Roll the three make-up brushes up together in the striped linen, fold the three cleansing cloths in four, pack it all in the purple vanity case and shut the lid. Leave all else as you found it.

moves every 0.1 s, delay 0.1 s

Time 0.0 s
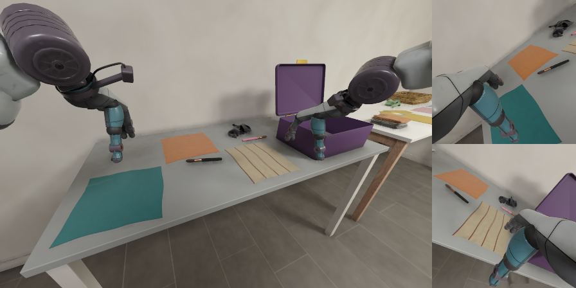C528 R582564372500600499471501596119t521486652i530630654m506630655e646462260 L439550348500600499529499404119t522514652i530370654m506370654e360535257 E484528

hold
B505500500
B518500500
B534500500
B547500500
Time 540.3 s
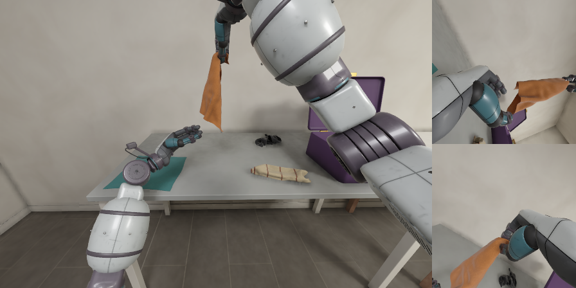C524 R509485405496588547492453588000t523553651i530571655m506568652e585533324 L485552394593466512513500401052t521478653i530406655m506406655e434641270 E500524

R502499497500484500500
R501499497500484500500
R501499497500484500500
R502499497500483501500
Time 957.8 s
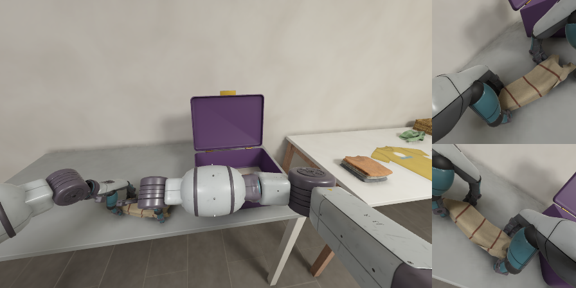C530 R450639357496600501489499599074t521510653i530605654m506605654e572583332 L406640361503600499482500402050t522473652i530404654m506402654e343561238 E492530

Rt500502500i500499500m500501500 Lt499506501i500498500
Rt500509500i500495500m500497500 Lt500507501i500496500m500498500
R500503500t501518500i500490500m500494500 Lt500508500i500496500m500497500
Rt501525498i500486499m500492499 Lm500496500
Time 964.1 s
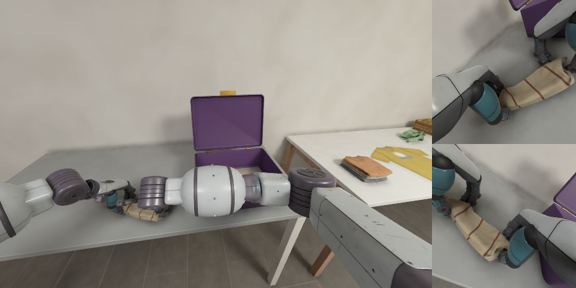C530 R450639357496600500489499599029t521534652i530582654m506585654e572583332 L406640361503600499483500402034t521468653i529406655m506421652e343562238 E492530

Rt502519495i500488497m500493498
R499502501t503518494i500489497m500493498
Rt503515496 L501503500
Rt503511497m500497500
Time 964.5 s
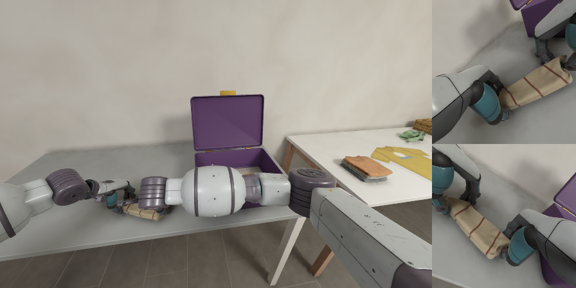C530 R451640357496600500489499599009t520545650i530573652m506578652e572583331 L406640361503600499483500401034t521468652i529406655m506422651e343561238 E492530

R499501501t503507499i500495499m500499501
R499502501t503503500i500497500 L501502500
Rt503500501i500498501m500501502
Rt503498501i500499500m500501501 L501503500
Rt502497501m500501501
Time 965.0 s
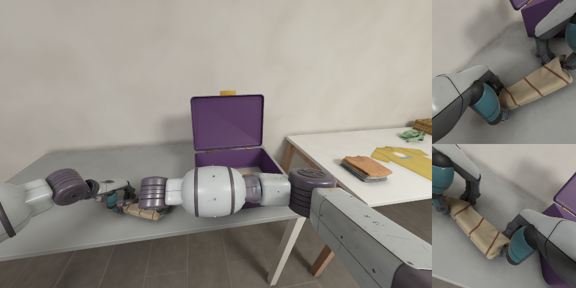C530 R451640357496600501489499599007t519547650i530573653m506575653e572584331 L406640361503600499483500401034t521468652i529406655m506422651e343562238 E492530

Rt502497501i500501500
R499502500t502493502i500504501m500503501
Rt502494502i500504501
Rt502503500i500498500m500499500
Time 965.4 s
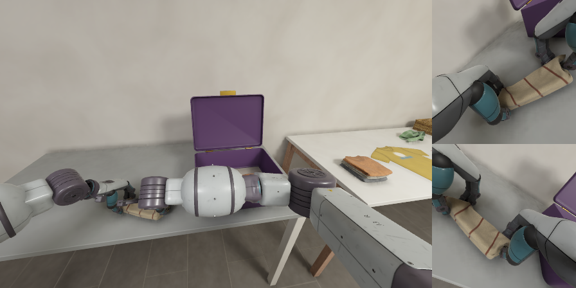C530 R451640357496600501489499599010t520544651i530574653m506576653e572583332 L406640361503600500483500401034t521468652i529406655m506422651e343562238 E492530

Rt503512497i499492498m500496499 L501502500
Rt504520494i499486496m500493498
R499502501t504520493i499488495m500493498
Rt504519493i500488495 L501503500
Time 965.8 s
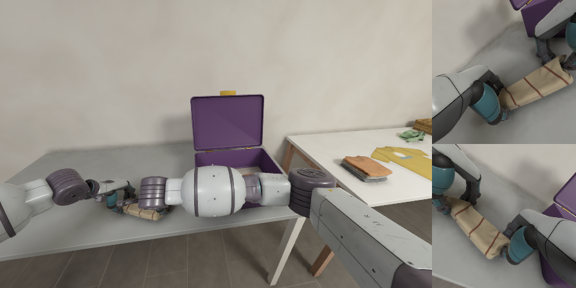C530 R451640357496600500489499599006t520546651i529572653m506573653e572584332 L406640361503600500483500401034t520468652i530406655m506422651e343562238 E492530

Ri500488496m500497499
hold
R499501501m500498499
R499502501t506516495i500488496m500497500 L501502500
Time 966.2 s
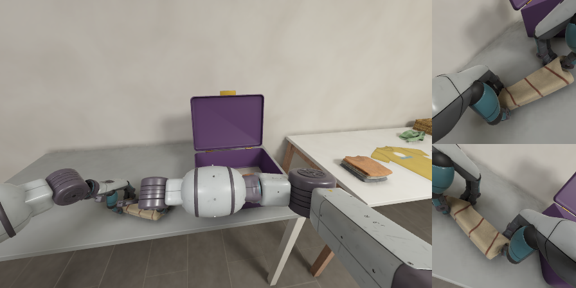C530 R451640357496600501489499599000t518551650i529570653m506569652e572584331 L406640361503600499483500401034t520468652i530406655m506422651e343562238 E492530

hold
Rt506517494
Ri499487495m501496498 L501503500
Rt506518493
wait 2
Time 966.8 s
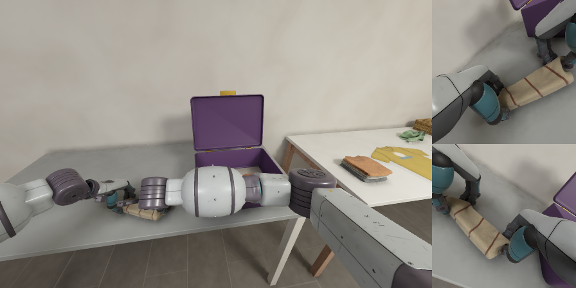C530 R451640357496600501489499599000t518551650i529569653m506568652e572584331 L406640361503600499483500401034t520468652i530406655m506422651e343562238 E492530

hold
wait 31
R498500501 L502501500
R498498501 L502498500
R498495501 L502495500
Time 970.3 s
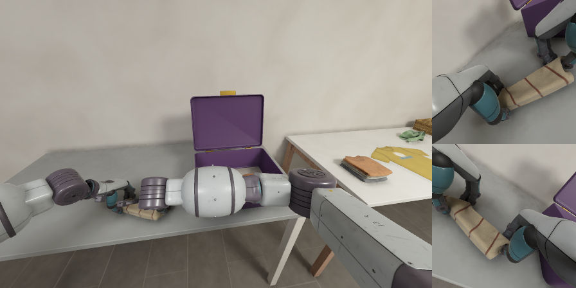C530 R451640357496600501489499599000t518551650i529569653m506568652e572584331 L406640361503600499483500401034t520468652i530406655m506422651e343562238 E492530

R497491500 L503492499
R498490500i500487495 L501494498t503487497m500501501
R499491501 L500494499t502495500i500508499
R500492501 L500492500t501501501i500504500m500500501
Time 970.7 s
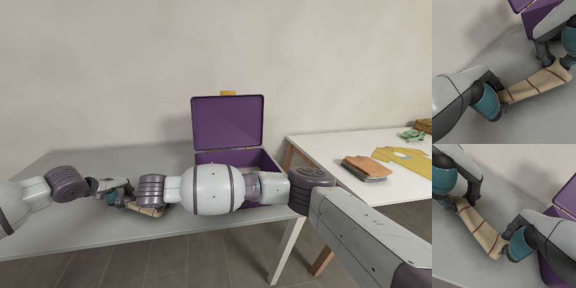C530 R450637357496600501489499599000t519552650i529568653m506568652e571583332 L407637361503600499482500402010t522451648i530421652m506422652e343561238 E492530

R500491501500499500500 L501490500500499500500t500504502i500501501
R500490501m500496499 L501490499t500506502m500500501
R500490501 L500490499t500503502
R500491500e500492503 L499491500t500499501i500502500m500502501
